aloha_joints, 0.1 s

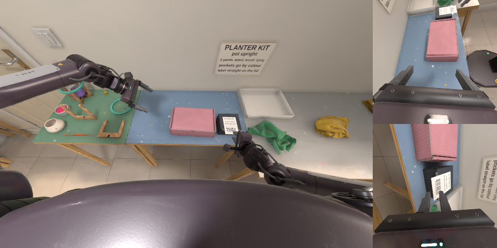R joints 15 78 -77 132 34 -49 -28, 409 -252 106, 76 -2 -65, 65 -2 76, 21. L joints 98 56 -113 87 -42 35 33, 563 196 207, 11 -66 -75, -97 8 -21, 110. Torso joints 769. Base. Head 0 58. Camera 123 0 685, 53 0 -85, 0 -100 0
[1.705, 0.986, -1.968, 1.524, -0.736, 0.604, 0.577, 1.00, 0.261, 1.360, -1.340, 2.307, 0.598, -0.849, -0.494, 0.20, 0.769, 0.000, 0.000, 0.000, 0.001, 1.014]

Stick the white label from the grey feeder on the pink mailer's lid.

[1.704, 0.985, -1.968, 1.523, -0.736, 0.605, 0.577, 1.00, 0.262, 1.351, -1.340, 2.297, 0.601, -0.845, -0.504, 0.20, 0.768, 0.000, 0.000, 0.000, 0.001, 1.014]
